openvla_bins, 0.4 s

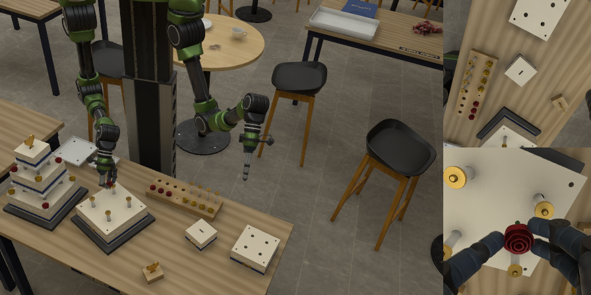R -488 154 1845, -2 76 65, 27 -62 73, 21, tips 0 -20 145, 12 18 146, -12 19 146. L 96 58 1611, -8 75 66, -13 65 -75, 126, tips 0 75 145, 12 -74 147, -12 -74 147. Base. Camera 2293, 7 -75 -66

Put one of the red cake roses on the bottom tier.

65 150 119 128 135 132 14 128 128 128 128 128 128 128 128 128 128 128 128 128 128 128 255 128 128 128 128 128 128 128 128 128 128 128 128
